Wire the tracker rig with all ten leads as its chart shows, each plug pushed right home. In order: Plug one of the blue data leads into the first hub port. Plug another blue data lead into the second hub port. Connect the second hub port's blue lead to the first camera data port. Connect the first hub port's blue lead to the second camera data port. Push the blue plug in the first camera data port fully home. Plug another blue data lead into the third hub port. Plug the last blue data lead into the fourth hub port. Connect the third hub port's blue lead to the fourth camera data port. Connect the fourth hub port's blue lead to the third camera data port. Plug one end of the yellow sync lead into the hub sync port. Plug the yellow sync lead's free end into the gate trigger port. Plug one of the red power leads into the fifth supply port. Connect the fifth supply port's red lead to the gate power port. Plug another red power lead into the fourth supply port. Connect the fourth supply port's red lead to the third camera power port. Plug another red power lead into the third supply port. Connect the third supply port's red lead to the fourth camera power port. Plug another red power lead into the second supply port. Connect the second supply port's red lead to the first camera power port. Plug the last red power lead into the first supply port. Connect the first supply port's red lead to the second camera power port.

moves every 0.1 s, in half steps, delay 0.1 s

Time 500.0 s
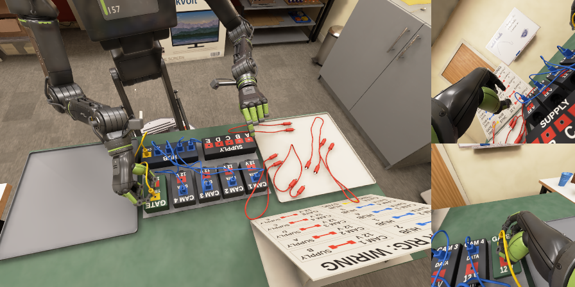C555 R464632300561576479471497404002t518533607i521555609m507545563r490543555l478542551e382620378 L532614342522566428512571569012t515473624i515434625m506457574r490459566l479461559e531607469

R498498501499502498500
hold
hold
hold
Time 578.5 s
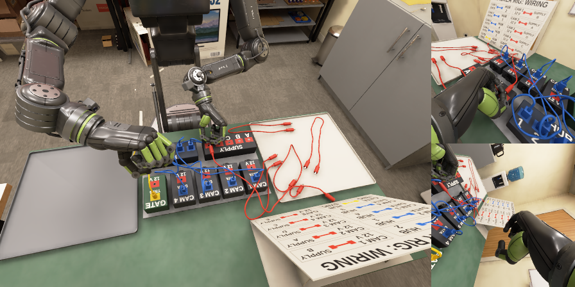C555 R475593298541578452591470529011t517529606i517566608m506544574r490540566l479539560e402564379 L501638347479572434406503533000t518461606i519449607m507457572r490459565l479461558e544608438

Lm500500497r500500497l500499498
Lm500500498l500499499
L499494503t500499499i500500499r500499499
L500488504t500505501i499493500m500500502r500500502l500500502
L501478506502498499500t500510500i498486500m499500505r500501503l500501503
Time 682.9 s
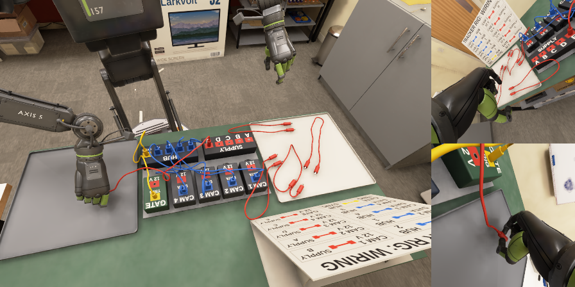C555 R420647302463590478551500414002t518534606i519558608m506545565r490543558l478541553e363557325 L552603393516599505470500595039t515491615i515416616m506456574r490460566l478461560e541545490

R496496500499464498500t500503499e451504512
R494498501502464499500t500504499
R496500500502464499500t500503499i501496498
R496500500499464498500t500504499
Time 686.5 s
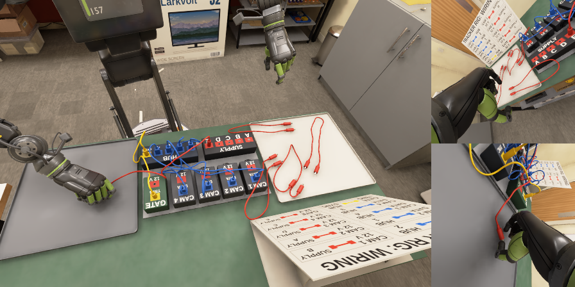C555 R419648301501590457600500503012t517528605i518565606m506544571r490541562l479540556e340553331 L552602393516599505470500595039t515491615i515416616m506456574r490460566l478461560e542545490

R498454501t500498501i499503502m500500504r500499503l500498503
R498460501
R498472501r500500502l500500501
hold
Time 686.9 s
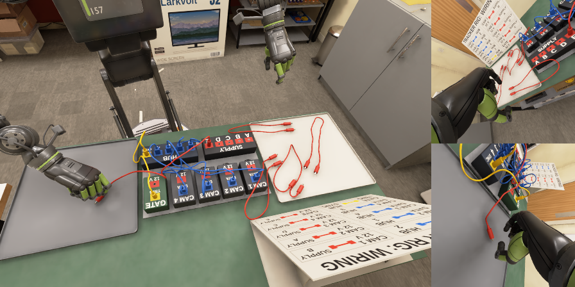C555 R419640301501590457600500503015t517526606i517568608m506544574r490540565l478538559e339546331 L552602393516599505470500595039t515491615i515416616m506456574r490460566l478461560e542545490

R500496500
hold
hold
R498496501500504500500t500501500i500499500
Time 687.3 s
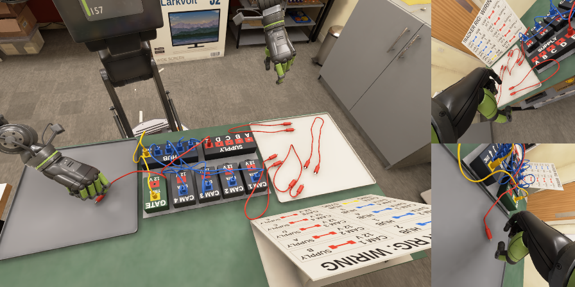C555 R419640301501591458600500503015t517526606i517568608m506544574r490540566l478539559e339545331 L552602393516599505470500595039t515491615i515416616m506456574r490460566l478461560e542545490

R499494498500512500500t501503499i501496499m500500499r500500499
R501492497500522500500t500501500i500499500m499500500r501500500e491518505
R502490499500530500500m499500500r501500500e490528506
R500490500500534500500m500500501r500500501e491528505
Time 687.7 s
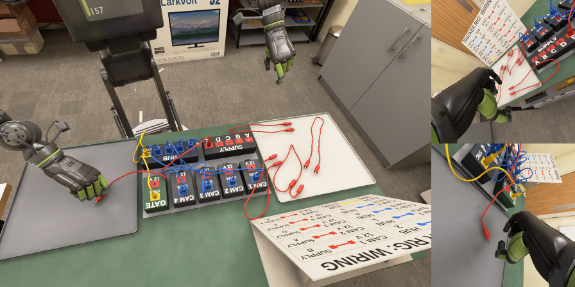C555 R419639300496591458600500490013t517527606i517566608m506543574r490540566l478539559e339547332 L552603393516599505470500595039t515491615i515416616m506456574r490460566l478461560e542545490

R500488500500534500500r499500500e501526502
R499486503500534500500e506518499
R500480507500532500500e510508496
R498482508498526501500e511504495
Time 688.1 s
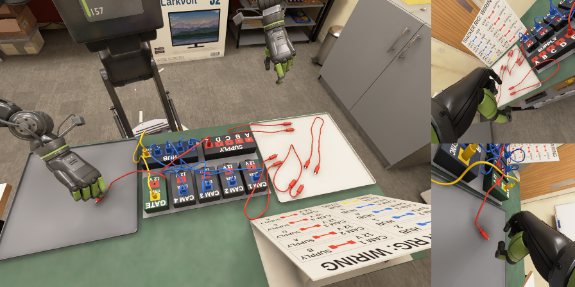C555 R419636301484591461593500462014t517527606i517567608m506543575r490540566l478539559e338552332 L552602393516599505470500595039t515491615i515416616m506456574r490460566l478461560e541545490

R498486508498516501500
R499492506500508500500
hold
R498498501
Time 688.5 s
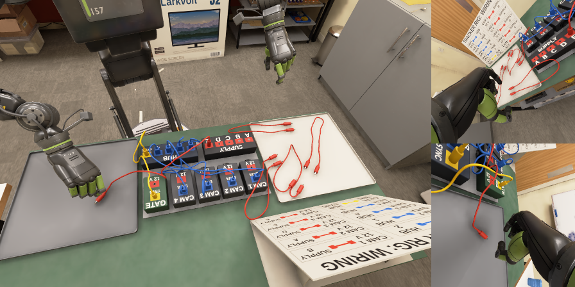C555 R419634302481591462589500455014t517527606i517567608m506543575r490540566l478539559e339552332 L552602393516599505470500595039t515491615i515416616m506456574r490460566l478461560e542545490

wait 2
R499504503494500501500
R499512503489500505500
R499522503485500509500
R501530502477500512500
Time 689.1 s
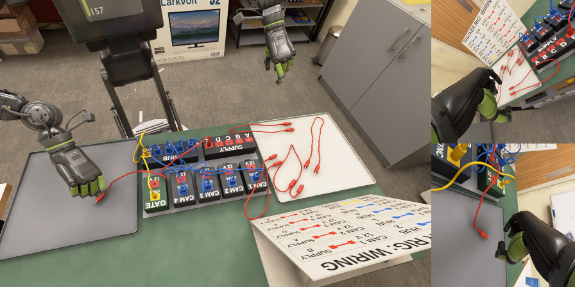C555 R419636302478588458589500455014t517527606i517567608m506543575r490540566l478539559e342555331 L552602393516599505470500595039t515491615i515416616m506456574r490460566l478461560e542545490

R500536504472500515500
R500536504472500515500
R500536504472500515500
R500534504473500514500e546538495
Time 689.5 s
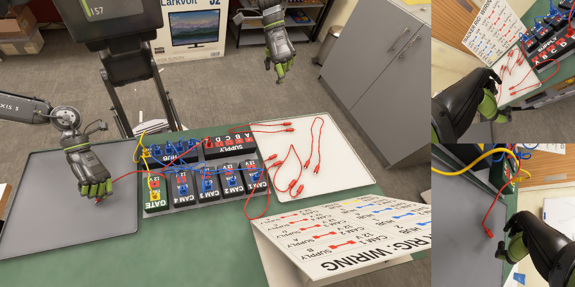C555 R419643301470575441589500455014t517527606i517567608m506543575r490540566l478539559e350565329 L552602393516599505470500595039t515491615i515416616m506456574r490460566l478461560e542545490

R499530503480502510500
R500524500487500506500
R499520503
R497516502498500501500
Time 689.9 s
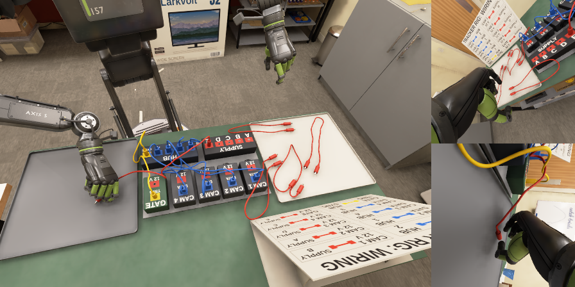C555 R420649301465565432589500454014t517527606i517567608m506543575r490540566l478539559e356569329 L552603393516599505470500595039t515491615i515416616m506456574r490460566l478461560e542545490

R498510501
R498506501
hold
hold
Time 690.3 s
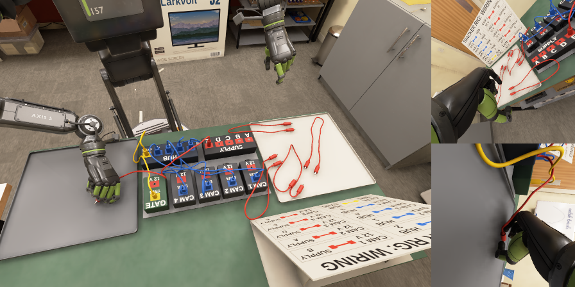C555 R420651301465564432589500454014t517527606i517567608m506543575r490540566l478539559e357571330 L552602393516599505470500595039t515491615i515416616m506456574r490460566l478461560e542545490

Rt501505500i501495500
hold
Ri501495500
Ri501494499
hold
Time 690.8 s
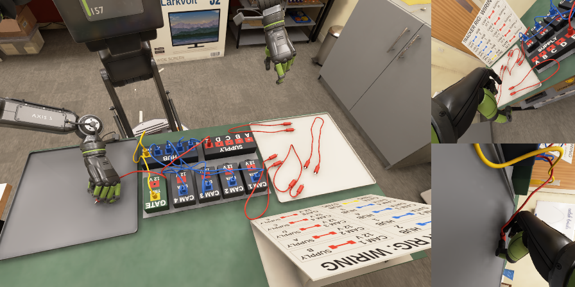C555 R420651301465564432589500454008t517531606i517565609m506543575r490540566l478539559e357571330 L552603393516599505470500595039t515491615i515416616m506456574r490460566l478461560e542545490

Rt500498500i501494499
Rt500496500i501494500
hold
Ri501494499
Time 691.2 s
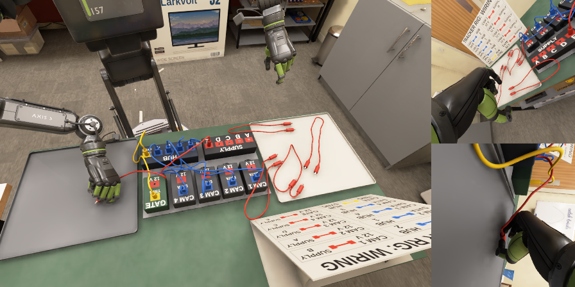C555 R420651301465564432589500454008t517529606i518561609m506543575r490540566l478539559e357571329 L552603393516599505470500595039t515491615i515416616m506456574r490460566l478461560e542545490

Ri501493499
hold
Ri501494499
Ri501494499
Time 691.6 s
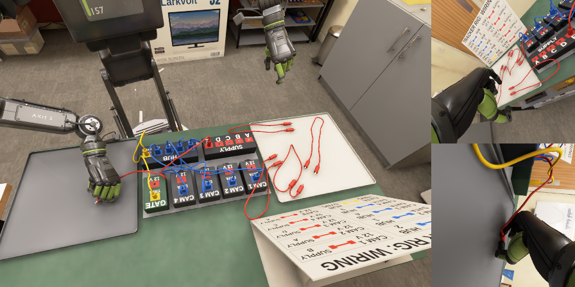C555 R420651301465564431589500454008t517528606i518558609m506543575r490540566l478539559e357571329 L552603393516599505470500595039t515491615i515416616m506456574r490460566l478461560e542545490

Ri501494499
Rt500503499i500496498m500500499
Rt501509497i502492495m500500497r500500497l501501498
Rt502514494i503487491
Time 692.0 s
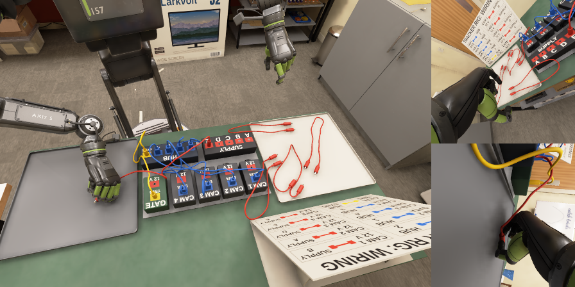C555 R420651301465564432589500454006t517528606i519555609m506543574r490540566l478539559e357571329 L552603393516599505470500595039t515491615i515416616m506456574r490460566l478461560e542545490

Rt502513494i503487491m500500497r500500497l501501497
R495504503t501513494i502485491m500500497r500500497
R496502500m500500497l501500498
R496496500t501512493m500500497r500500497l500500498
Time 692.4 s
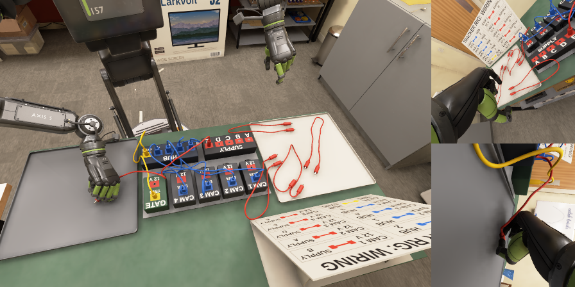C555 R420651301465564432589500454002t518532607i519556608m506544571r490540563l479540556e357571330 L552602393516599505470500595039t515491615i515416616m506456574r490460566l478461560e542545490

R496488500m500500497l500500498
R496476500t501510494i502486491m500500497r500501497l500500498
R498466501t500506496i501490494m500500497r500501497l500501498
R498466501t500504497i501491495m500500497l500501498e494478494
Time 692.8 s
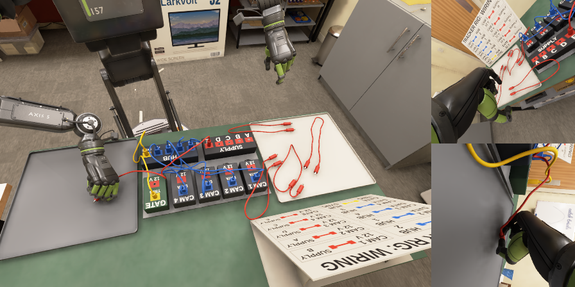C555 R420649301464564432589500454002t518533607i519556609m506544567r490540560l478540554e356570329 L552603393516599505470500595039t515491615i515416616m506456574r490460566l478461560e542545490

R498474501t500504496r500501498l500501498
R498484501m500501498
Rr500501499l500501499
hold
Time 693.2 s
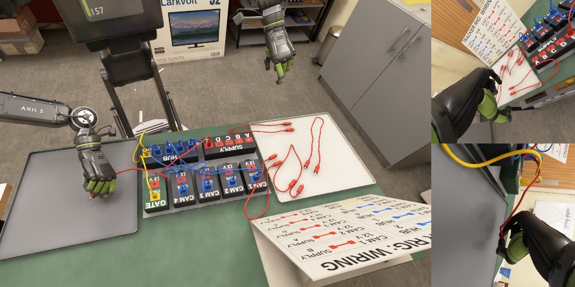C555 R420643302464564432589500454002t518533607i519556609m506544563r490541557l478541551e354566329 L552602393516599505470500595039t515491615i515416616m506456574r490460566l478461560e542545490

hold
R504482500505504497500r500501499 L494498487499504498500t501497496i501505492
R511464498510508494500 L489498467497510499500t502488491i502512491
R517440494514514489500 L483498442496518500500t502488492i502511493
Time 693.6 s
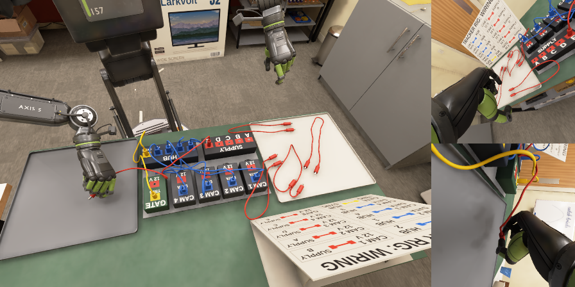C555 R421641301464566434588500452002t518533607i519556609m506545563r490542556l478542551e354566328 L552602391517599504472501596036t515489613i516420612m506456574r490460566l478461560e542545489

R522424494519518486500e499452491 L478498422494522501500t501490495i501510498
R526412493523522484500e504448491 L472498414493528500500t500497499i500505500
R528412492523522484500t499505496 L468498414491530501500t500499500i500504500
R525426494522522482500t499504496 L465496416489532502500i500502500
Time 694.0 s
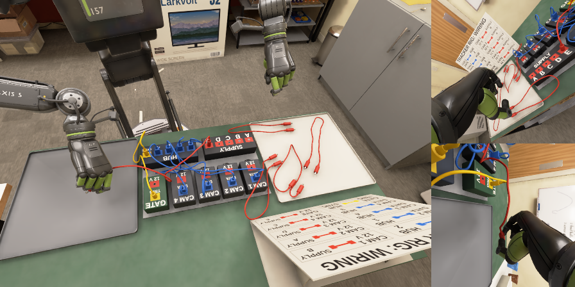C555 R426625300464579450580499440002t518533607i519556609m506545563r490543556l478542551e354557327 L547603373516599497491505599019t517477607i517431608m506456574r490460566l478461560e547549477

R524444497521522480500 L463496417488532503500t500498500
R523466500521522480500t500504496 L463496422486530504500t500496500i500501500
R523484500520522478500 L465498428484528505500t500495498i501506498m500500499r500500499l501500499
R523494500519522477500 L468498437479522508500t501498500i500501500m500501500r499500500l501500500
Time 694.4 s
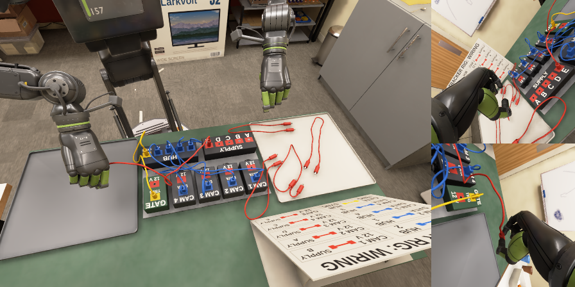C555 R433615300471591472568499426002t518533607i519556609m506545563r490543556l478542551e355552326 L539602353510598483516516597014t517474606i517434608m506456574r490460566l478461559e550554460

R522498501517522475500 L470500448474516511500t501494498i501506498m500500499r500500499l501499499
R523498502516522476500e506504499 L470500455472512515500t500500501i499497501m500500501r500500501l500500501
R521496503516522476500 L469500458470510516500
R523496502513524475500 L472500459470508516500
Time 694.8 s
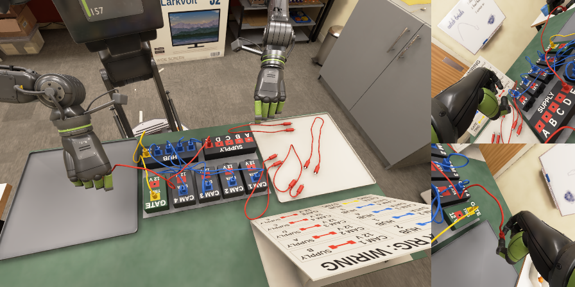C555 R438615301483598487556499417002t518533607i519556609m506545563r490543556l478542551e356553326 L533602342499594465523534591010t517471606i518435607m506457574r490460566l479461559e550558456

R521498503512524474500 L471500457470508516500i500499500
R522498505510524475500 L471500457470508516500
R522498505510524475500 L471502457471506518500
R522498510508524474500 L470502455471506518500
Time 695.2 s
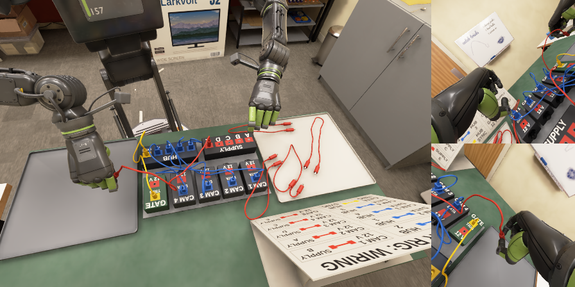C555 R444615302500600498539498408002t518533607i519556609m506545563r490543556l478542551e356556326 L526603332485583446522556580013t517473607i517433608m506457575r490460566l479461560e548565452

R522498510506524475500 L470502455471506518500
R522500510506524475500 L471502457471504518500
R522498510505526474500 L474502457473502517500
R522498512505526474500e508518502 L480500468480502513500
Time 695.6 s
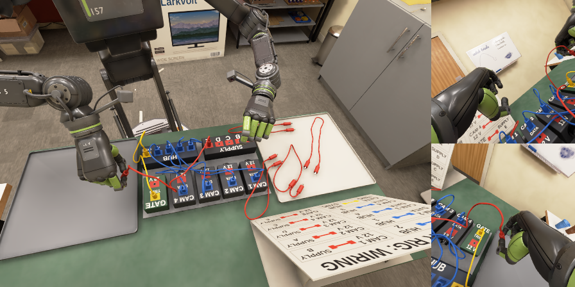C555 R450615304519598501521497402002t518533607i519556609m506545563r490543556l478542551e357561327 L520603321472567431515574565013t517473607i517433608m506457575r490460566l479461560e539587445

R522500512503524475500e508518502 L486500481486502508500
R525500513500524474500 L492498491
R525502513500526474500
R522506512499526475500
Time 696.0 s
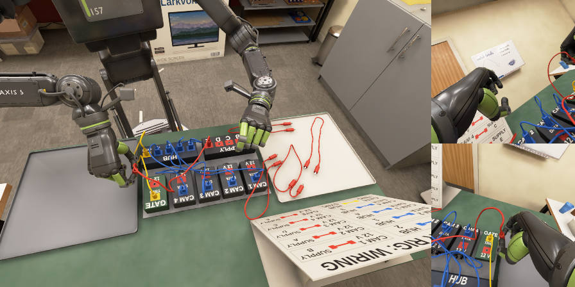C555 R456615307539592498501497400002t518533607i519556609m506545563r490543556l478542551e360566327 L518603316468559426512580559013t517473607i517433608m506457575r490460566l479461560e530597440

R519514512496524474500 L498496501498500501500
R512532509497522476500
R509548506496522479500
R504558507495522480500e512548519
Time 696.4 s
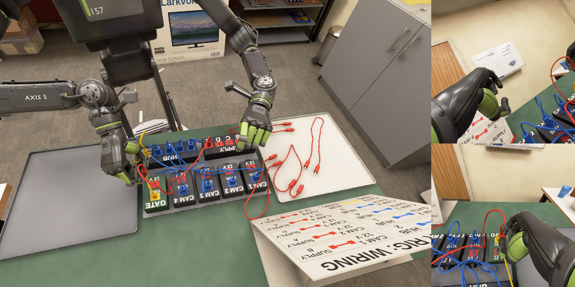C555 R461622308555582487481497402002t518533607i519556609m506545563r490543556l478542551e363577331 L518603316468558426511580558013t517473607i517433608m506457575r490460566l479461560e530598440

R503558508495520480500
R501546506495514484500
R500530504496510490500t500506496i501490495
R499514503
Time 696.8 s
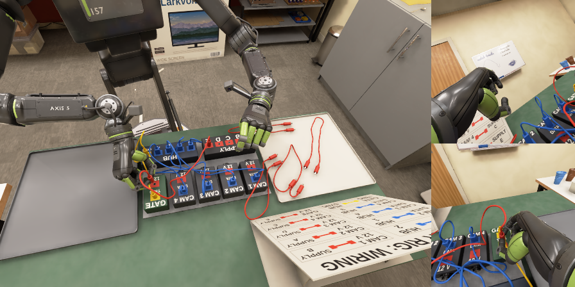C555 R462631309562575478470497405002t518533607i519556609m506545563r490543556l478542551e364584334 L518603316468558426511580558013t517473607i517433608m506457575r490460566l479461560e530598440

R498504501
hold
hold
R499504506499500503500 L496500493503500493500
R498510508500500504500 L493504485507502489500
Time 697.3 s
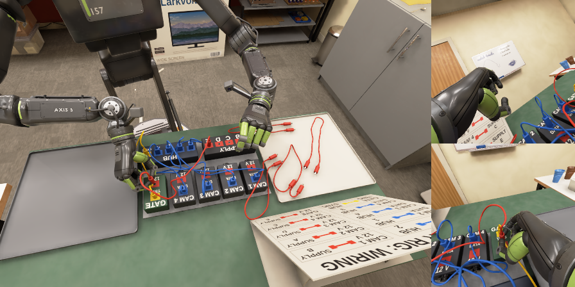C555 R462632309563575477469497405002t518533607i518556609m506545563r490543556l478542551e365586335 L518603316468558426511580558013t517473607i517433608m506457575r490460566l479461560e530598440

L492508472512502481500
L491512463515502472500e528444454
L490512457518504468500e527434445
L492514456516504469500e515440441
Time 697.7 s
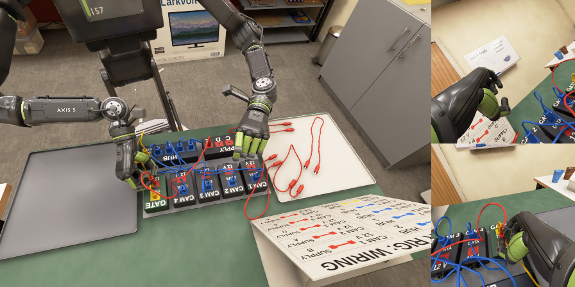C555 R462634310561576477469496405002t518533607i518556609m506545563r490543556l478542551e366587335 L516605310476568431524573564013t517473607i517433608m506457575r490460566l479461560e534590433

R499498503 L490518450514508473500e492464430
L489520444512516474500e470480417
L487524437511524477500
L488522439507526481500
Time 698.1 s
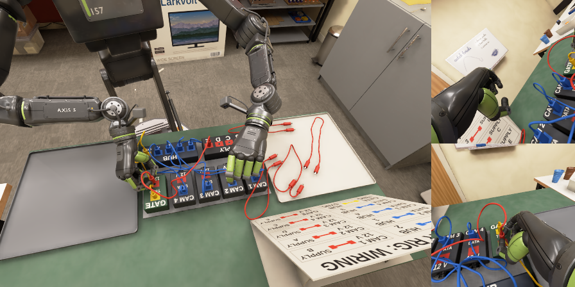C555 R462634310561576477469496405002t518533607i518556609m506545563r490543556l478542551e366587335 L515611299487580441543558569013t517473607i517433608m506457575r490460566l479461560e533581418

L488518454503520486500
L491512470501514490500
L497504488501506494500
hold
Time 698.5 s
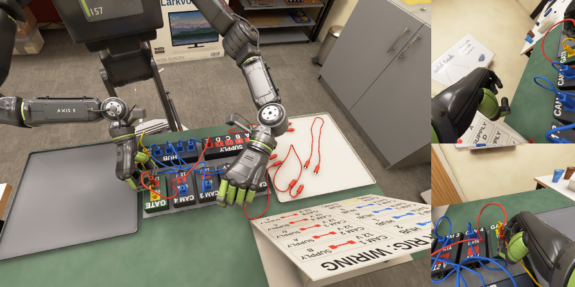C555 R462634310561576477469497405002t518533607i518556609m506545563r490543556l478542551e366587335 L513615288487583446560550563013t517473607i517433608m506457575r490460566l479461560e521579401

hold
L499498503500500500500
hold
hold
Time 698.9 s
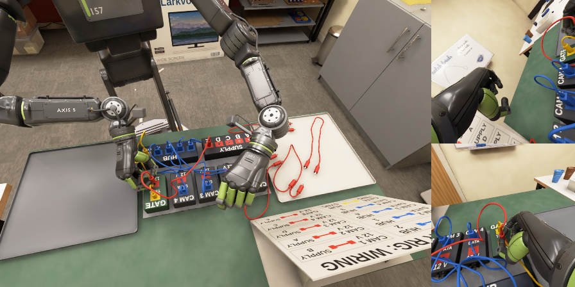C555 R462634310561576477469496405002t518533607i518556609m506545563r490543556l478542551e366587335 L513616288487584447560549563013t517473607i517433608m506457575r490460566l479461560e521578400

R499500503498504504500
R501502502494506506500
R501504502493506507500
R497506502493506507500
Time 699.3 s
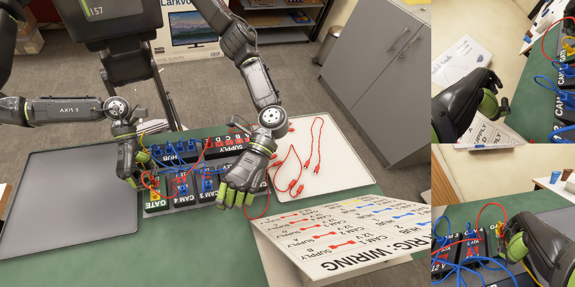C555 R462635310558577473466493406002t518533607i518556609m506545563r490543556l478542551e369588336 L513615288487584447560549563013t517473607i517433608m506457575r490460566l479461560e520578400

R493504500496504505500
R486502497
R482500494e490492495
R485498495
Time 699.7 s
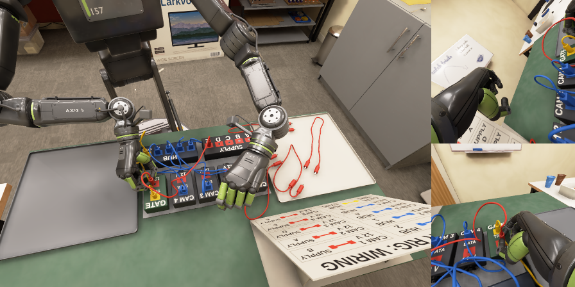C555 R460636309555578470464490407002t518533607i518556609m506545563r490543556l478542551e369589336 L513616288487584447560549563013t517473607i517433608m506457575r490460566l479461560e520578400

R491496496
R492496498
hold
hold
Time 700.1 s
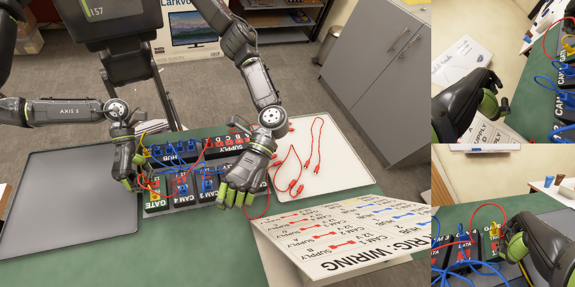C555 R458636308555578470464490407002t518533607i518556609m506545563r490543556l478542551e366587335 L513616288487584447560549563013t517473607i517433608m506457575r490460566l479461560e521578400

hold
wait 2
R502498503
hold
hold
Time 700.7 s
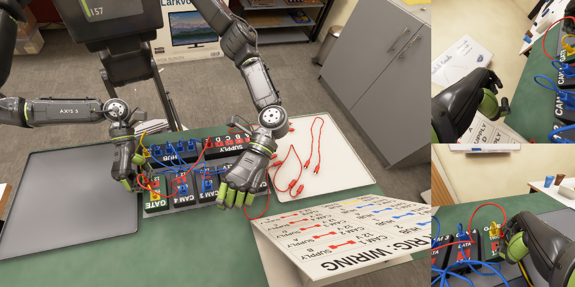C555 R458636308555578470464490407002t518533607i518556609m506545563r490543556l478542551e366587335 L513616288487584447560549563013t517473607i517433608m506457575r490460566l479461560e521578400

R498498501
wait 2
R502498503
R508498505
R513496506
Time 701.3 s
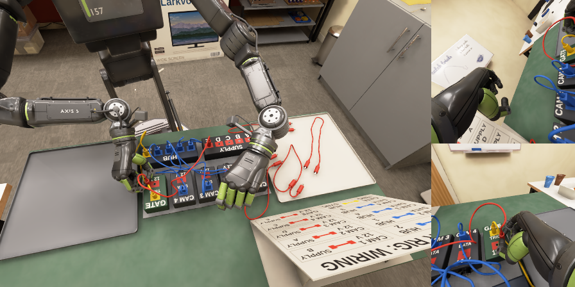C555 R459636308555578470464490407002t518533607i518556609m506545563r490543556l478542551e367588335 L513616288487584447560549563013t517473607i517433608m506457575r490460566l479461560e521578400

R515494509
R514494508
R509494506
hold
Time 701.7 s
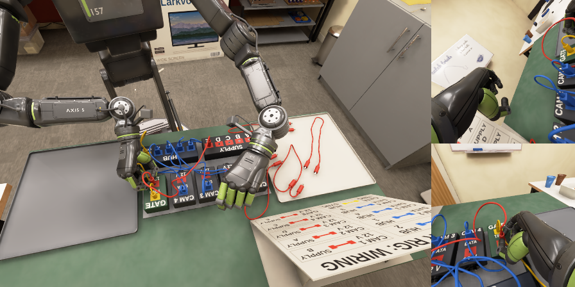C555 R462635310555578470464490407002t518533607i518556609m506545563r490543556l478542551e370589336 L513616288487584447560549563013t517473607i517433608m506457575r490460566l479461560e521578400

R501496502
hold
hold
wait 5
R509498506
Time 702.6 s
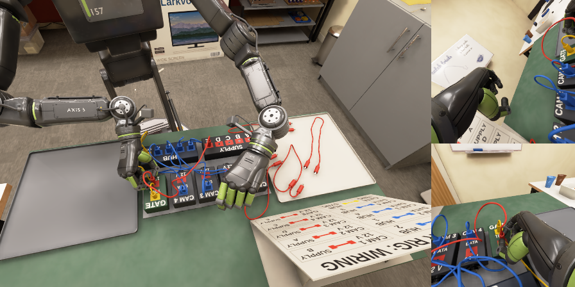C555 R462635310555578470464490407002t518533607i518556609m506545563r490543556l478542551e370589336 L513616288487584447560549563013t517473607i517433608m506457575r490460566l479461560e521578400

R519498512503500501500
R525500513
R521500511501498502500e525498499
R512498509
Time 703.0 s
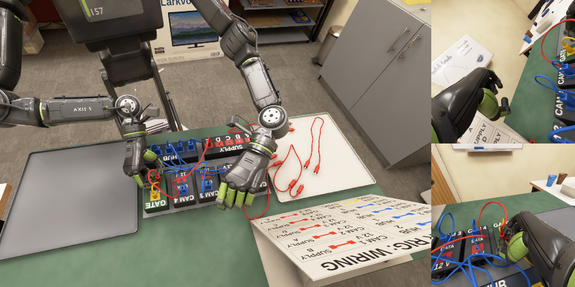C555 R467635312555579471465491407002t518533607i518556609m506545563r490543556l478542551e375589336 L513616288487584447560549563013t517473607i517433608m506457575r490460566l479461560e521578400

hold
hold
hold
hold
